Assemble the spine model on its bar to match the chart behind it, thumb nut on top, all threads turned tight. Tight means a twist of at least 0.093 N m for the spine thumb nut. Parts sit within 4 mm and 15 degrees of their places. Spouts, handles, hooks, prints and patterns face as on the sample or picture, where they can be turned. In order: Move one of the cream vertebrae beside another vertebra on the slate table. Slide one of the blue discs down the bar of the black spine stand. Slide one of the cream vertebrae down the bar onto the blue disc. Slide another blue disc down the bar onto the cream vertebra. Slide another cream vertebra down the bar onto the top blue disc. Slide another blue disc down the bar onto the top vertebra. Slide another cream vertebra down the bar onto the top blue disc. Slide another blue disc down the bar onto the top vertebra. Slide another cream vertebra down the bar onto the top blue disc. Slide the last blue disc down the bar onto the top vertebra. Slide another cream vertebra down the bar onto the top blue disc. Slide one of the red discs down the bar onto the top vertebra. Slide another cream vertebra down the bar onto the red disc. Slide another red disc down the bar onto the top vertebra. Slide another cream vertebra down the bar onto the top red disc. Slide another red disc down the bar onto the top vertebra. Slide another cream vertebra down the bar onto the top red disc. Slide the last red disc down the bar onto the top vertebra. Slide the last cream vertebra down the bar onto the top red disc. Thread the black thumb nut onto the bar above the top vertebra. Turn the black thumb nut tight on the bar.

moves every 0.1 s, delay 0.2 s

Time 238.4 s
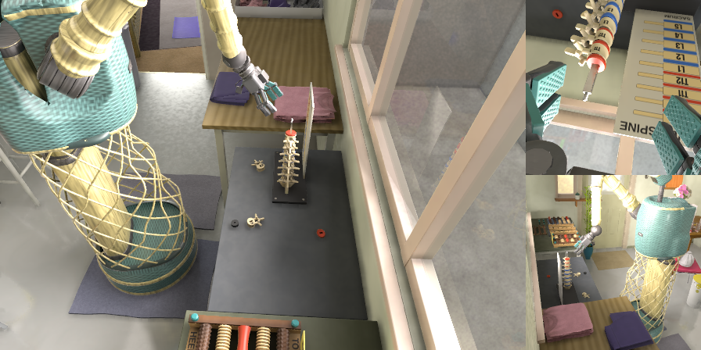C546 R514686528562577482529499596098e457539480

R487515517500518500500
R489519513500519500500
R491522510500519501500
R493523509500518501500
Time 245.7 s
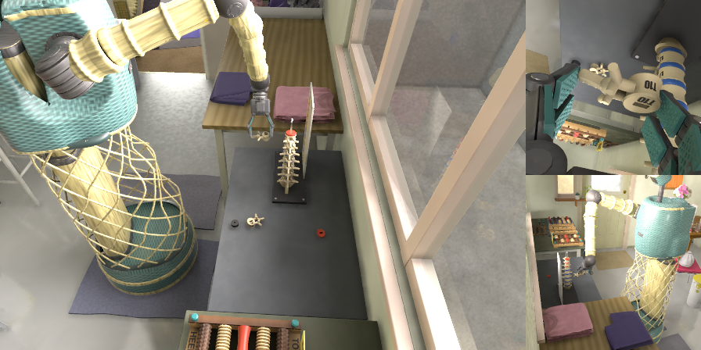C546 R502731535502577436600500502076e479583512

R507472494500481500500
R507473493500482500500
R507473493500482500500
R508473493499481500500
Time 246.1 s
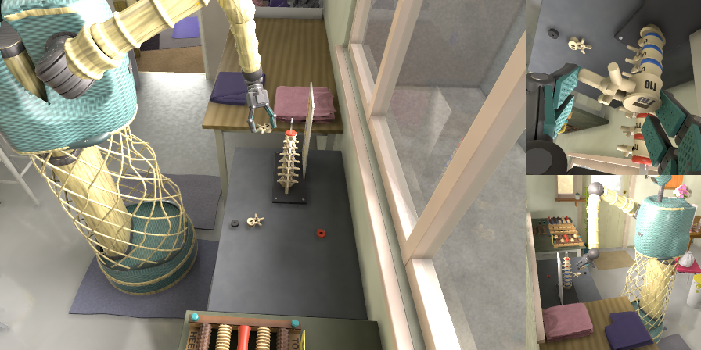C546 R505717532522577440594500535076e474569509

R509473493500481500500
R510474493500482500500
R510474492500482500500
R511474492500481500500
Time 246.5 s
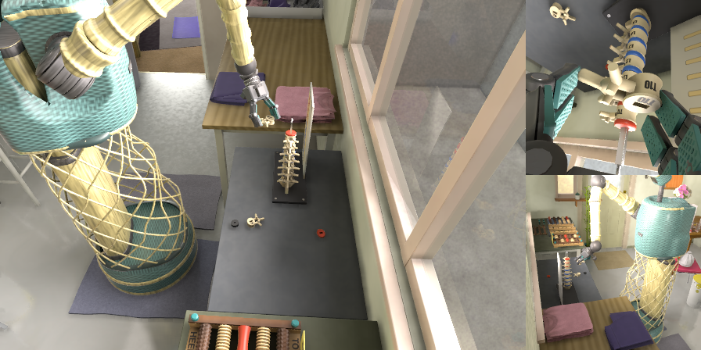C546 R508707530536577447582500557076e468557503

R512475491500481500500
R513476490500481500500
R514478489500481500500
R515479489500481500500
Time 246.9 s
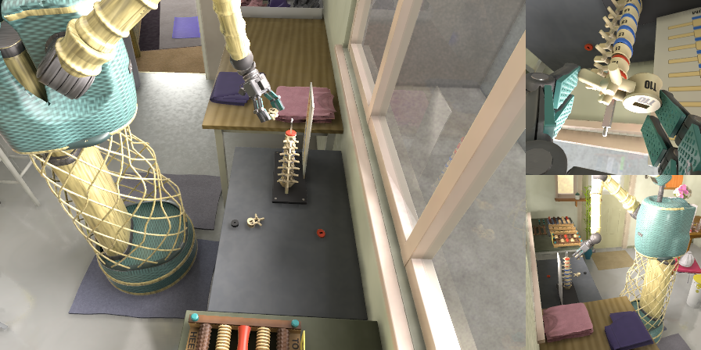C546 R512696526550577460563500578076e462546493

R516480488500481500500
R517482486500482499500
R518485484500482500500
R521489481500483500500
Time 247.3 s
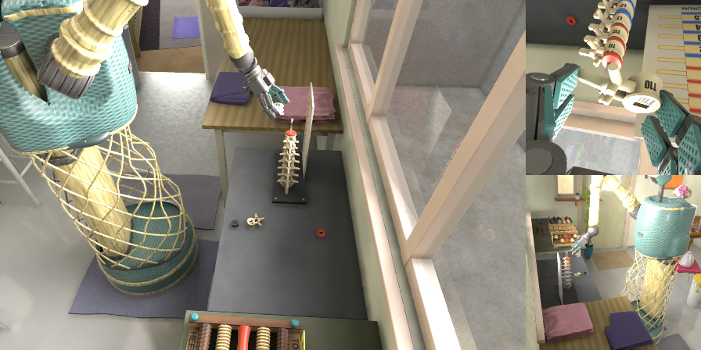C546 R520686521560577478535500594076e456539479

R523491479501485500500
R521495480501490500500
R518497483500495500500
R510499490
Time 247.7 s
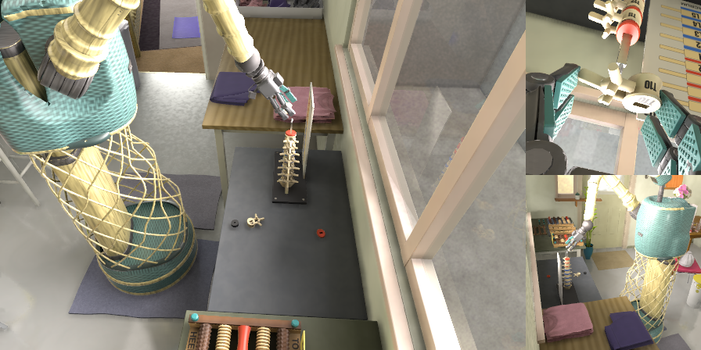C546 R528681513563577494510500599076e452537463

R503499498
hold
hold
R499509500500499500500
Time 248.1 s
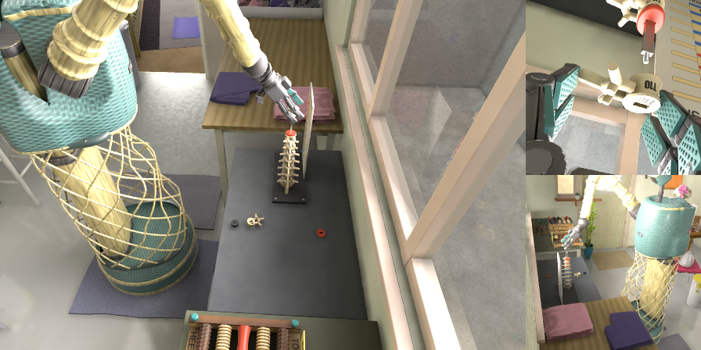C546 R534680508564577497505499600076e452537458

R499518501499499500500
R500519501
R500515501
R499512501
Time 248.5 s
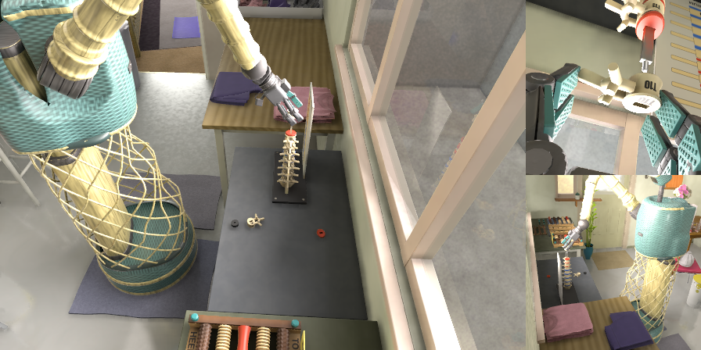C546 R533683508564577497505500600076e454540458

R499512500
R500518500e513517494
R501523501
R500526500
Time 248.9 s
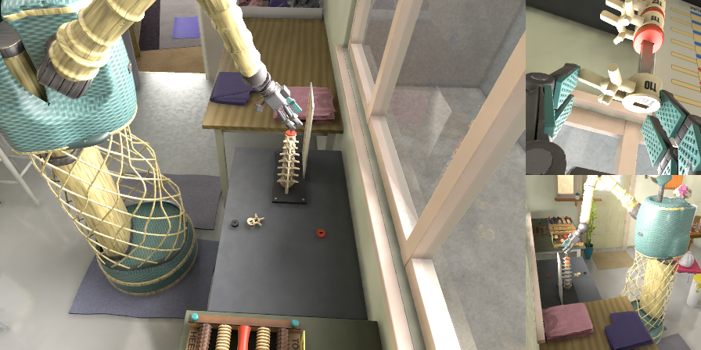C546 R533690509564577496505501600076e459545458

R500525500
R500520500
R499513500
hold
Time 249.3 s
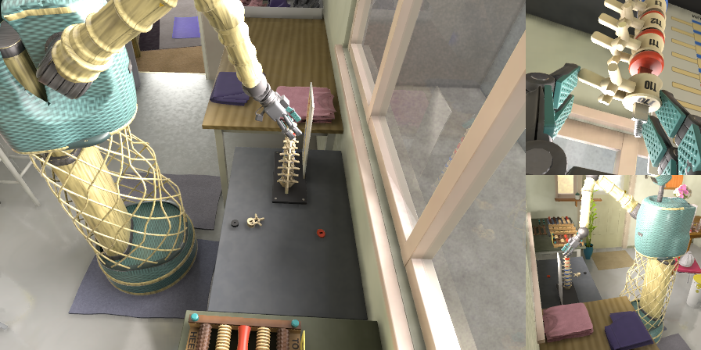C546 R533700509564577496505501600076e465554457

R499501501
hold
hold
R500501500499500500515
